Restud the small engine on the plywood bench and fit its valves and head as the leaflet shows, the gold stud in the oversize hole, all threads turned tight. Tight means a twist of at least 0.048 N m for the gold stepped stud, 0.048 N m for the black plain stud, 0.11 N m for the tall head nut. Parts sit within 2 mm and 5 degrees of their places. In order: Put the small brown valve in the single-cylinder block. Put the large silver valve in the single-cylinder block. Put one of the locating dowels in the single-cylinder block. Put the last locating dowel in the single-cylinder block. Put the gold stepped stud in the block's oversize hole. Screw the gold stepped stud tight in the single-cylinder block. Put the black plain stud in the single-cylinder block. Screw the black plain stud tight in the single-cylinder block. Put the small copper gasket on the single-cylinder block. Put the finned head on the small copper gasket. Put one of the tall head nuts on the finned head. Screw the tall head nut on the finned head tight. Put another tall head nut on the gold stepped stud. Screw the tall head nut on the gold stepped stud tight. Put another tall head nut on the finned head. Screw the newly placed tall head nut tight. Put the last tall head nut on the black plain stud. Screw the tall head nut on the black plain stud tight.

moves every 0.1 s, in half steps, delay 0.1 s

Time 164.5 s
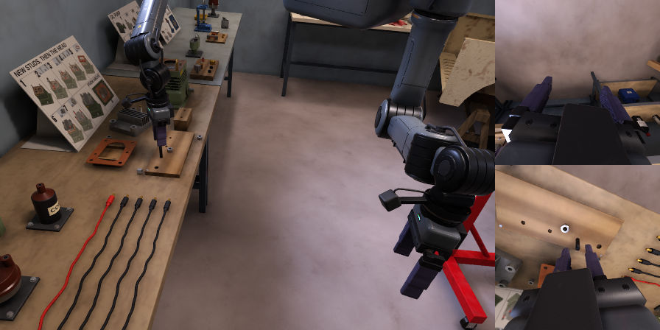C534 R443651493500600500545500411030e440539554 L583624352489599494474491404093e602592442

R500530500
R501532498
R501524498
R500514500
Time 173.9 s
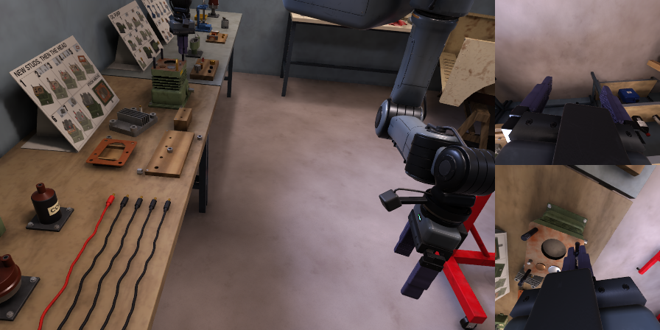C534 R441621631500600500591500542008e505522613 L583624352489599493474491404093e602592442

hold
R500500500500492500500
R500500500500450500500
R500498500500408500500
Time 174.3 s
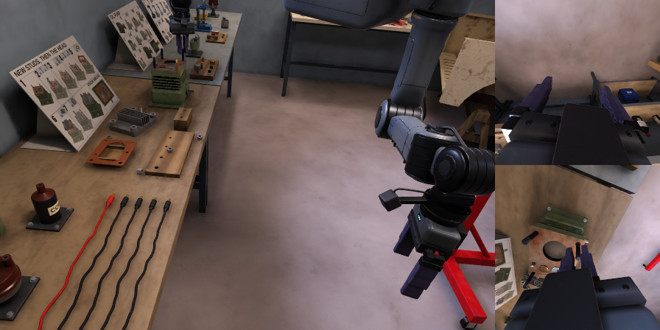C534 R441621631499600500584501555016e505521613 L583624352489599493474491404093e602592442

R502498501500390500500
R500500500500388500500
R500500500500388500500
R500500500500388500500
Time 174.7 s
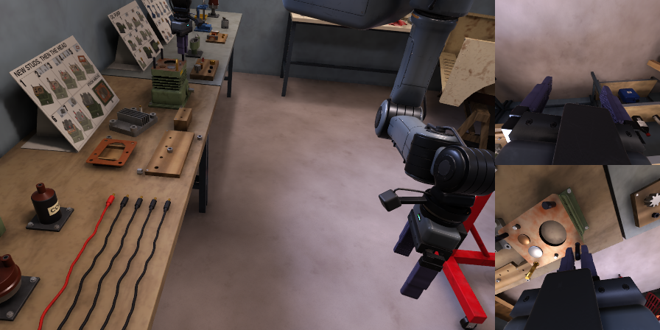C534 R441621631500600500513500599016e501511613 L583624352489599494474491404093e602592442

R500500500500388500500
R500500500500388500500
R500500500500388500500e475468493
R500500500500388500500
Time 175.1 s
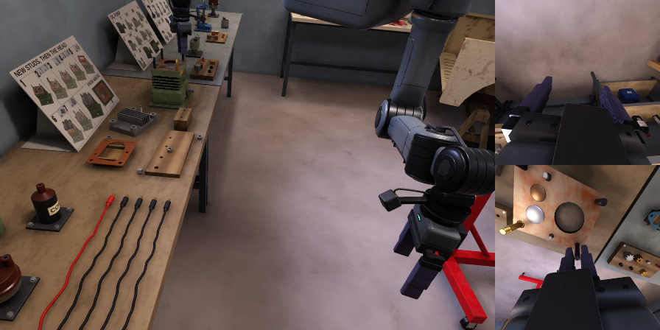C534 R441621631500600500433501574016e495503612 L582624352489599494474491404093e602592442

R501500498500386500500
R500500500500388500500
R500500500499388502500
R500500500499388502500e473472486
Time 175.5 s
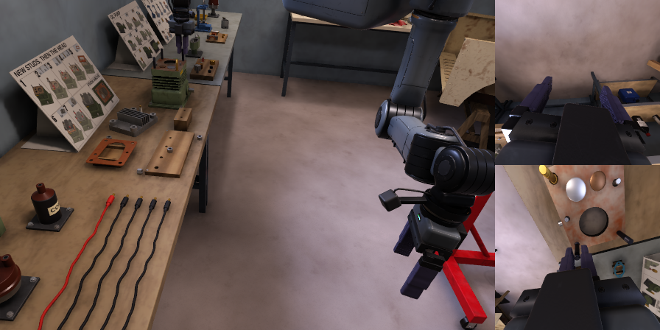C534 R441621631500600500400500495016e488495609 L582624352489599494474491404093e602592442

R500498500500388500500
R500500500500388500500
R500500500500388500500e471482484
R500500500500388500500
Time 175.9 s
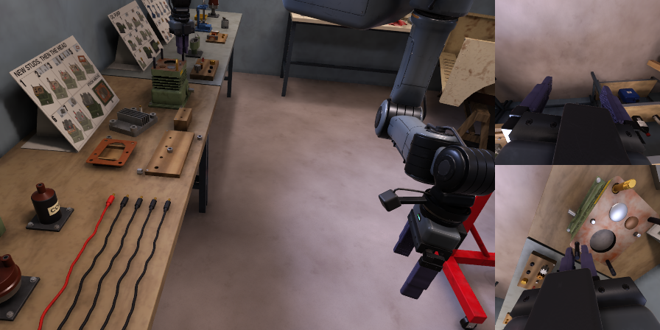C534 R441621631501600500439500421016e480490605 L582624352489599494474491404093e602592442

R500500500500388500500
R500500500499388502500
R499500502499388502500
R499500502500388500500e474494483
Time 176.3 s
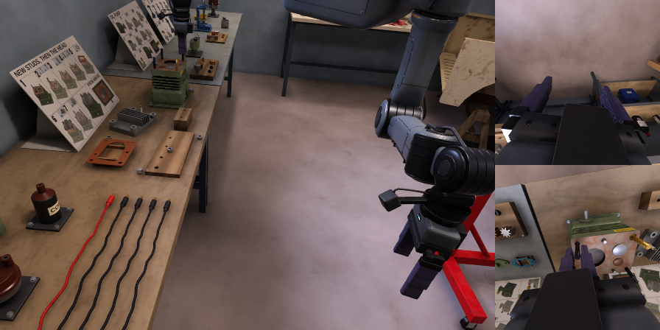C534 R441621631500600500522500402016e473487600 L583624352489599494474491404093e602592442

R500500500500388500500
R499500498500396500484
R500500500500436500500
R500500500
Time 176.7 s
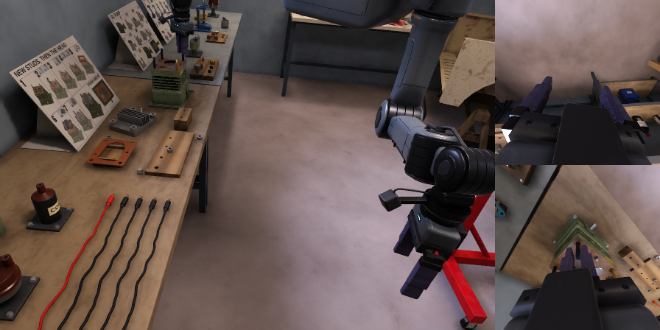C534 R441621631500600500580500440016e467486597 L582624352489599493474491404093e602592442

hold
hold
hold
hold
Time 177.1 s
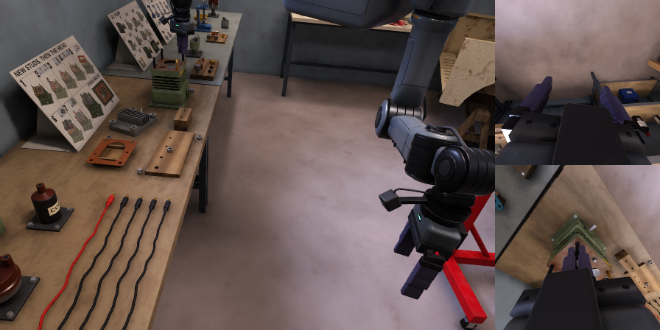C534 R441621631500600500581500441008e467486597 L583624352489599493474491404093e602592442

hold
R498500501500546500500
R498500501500594500500e526504519
R498500501500610500500
R499500502500610500500
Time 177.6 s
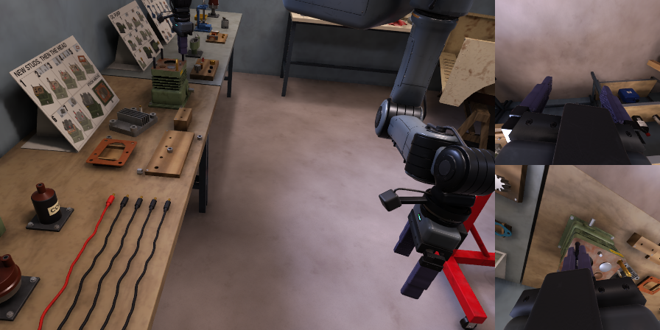C534 R441621631500600500536500407008e472487600 L583624352489599493474491404093e602592442

R499500502502610501500e534506519
R500500500502610501500
R498500499500610500500
R498500499500610500500e534516519
